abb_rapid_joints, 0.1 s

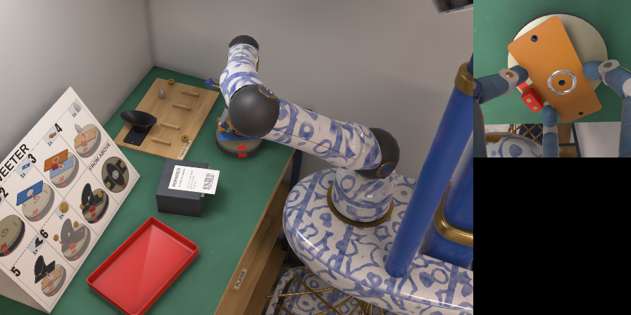R joints -45 55 -87 122 62 68 50, 419 -115 897, 2 -2 -100, -51 -86 1, 60, tips 0 -36 145, 39 22 147, -30 14 145. Torso joints 494. Base. Camera 27 888 1946, 25 -63 -74, -92 -39 1
MoveAbsJ [-45.4,55.3,-86.6,122.3,61.6,68.1,49.6], vmax, fine, tool0;
g_MoveTo 59.9;
Set_thumb [0.0,-36.3,145.4];
Set_index [38.6,21.7,146.6];
Set_middle [-30.0,14.3,145.2];
Set_torso [493.5];
Set_base [0.0,0.0,0.0];

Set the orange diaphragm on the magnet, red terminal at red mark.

MoveAbsJ [-45.4,55.9,-85.7,122.9,62.2,67.5,50.0], vmax, fine, tool0;
g_MoveTo 45.2;
Set_thumb [0.0,-29.9,144.2];
Set_index [22.0,11.4,142.6];
Set_middle [-19.3,15.2,143.2];
Set_base [0.1,-0.1,0.0];
